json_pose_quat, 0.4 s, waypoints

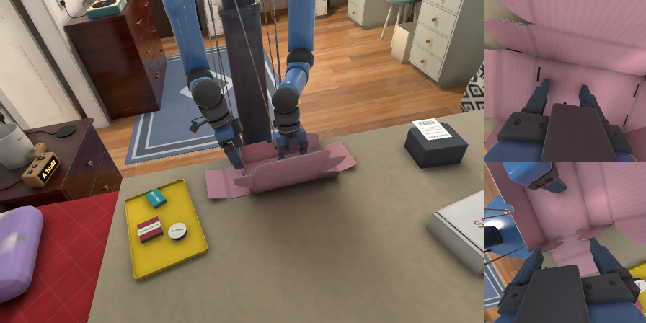R 513 -111 115, 4 23 -97, 99 -10 2, 94. L 534 55 33, 29 1 -96, 5 -100 0, 60. Base. Camera 1227 -103 716, -75 0 -66, 12 98 -14
{"right": {"position": [0.513, -0.111, 0.115], "rotation": [0.072, -0.736, -0.666, -0.094], "gripper": 0.094}, "left": {"position": [0.534, 0.055, 0.033], "rotation": [0.003, -0.988, -0.027, -0.149], "gripper": 0.060}, "base": [0.000, 0.000, 0.000]}

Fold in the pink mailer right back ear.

{"right": {"position": [0.520, -0.105, 0.116], "rotation": [0.049, -0.688, -0.717, -0.099]}, "left": {"position": [0.533, 0.057, 0.013], "rotation": [0.000, -0.989, -0.023, -0.143]}}
